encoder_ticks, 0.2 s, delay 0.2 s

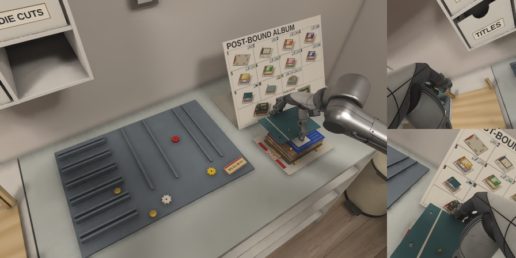R joints -25 36 11 129 21 -69 40, 385 -522 865, 7 8 -99, 87 -49 2, 104, tips 8 -15 130, 25 112 135, 7 112 135, -11 113 131. L joints 64 64 -48 117 58 -85 63, 673 250 1166, 0 0 -100, -100 0 0, 104, tips 9 10 133, 25 -112 135, 7 -113 135, -11 -113 131. Torso joints 787. Base. Camera 280 118 1473, 40 -54 -74, -81 -59 0
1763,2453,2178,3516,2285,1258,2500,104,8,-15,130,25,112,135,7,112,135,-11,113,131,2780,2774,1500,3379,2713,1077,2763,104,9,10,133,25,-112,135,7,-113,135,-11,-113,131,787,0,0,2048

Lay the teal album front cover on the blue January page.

1764,2460,2183,3527,2292,1244,2504,96,7,-8,131,25,106,137,7,107,136,-11,110,132,2780,2774,1500,3379,2713,1077,2763,104,9,10,133,25,-112,135,7,-113,135,-11,-113,131,788,0,0,2048
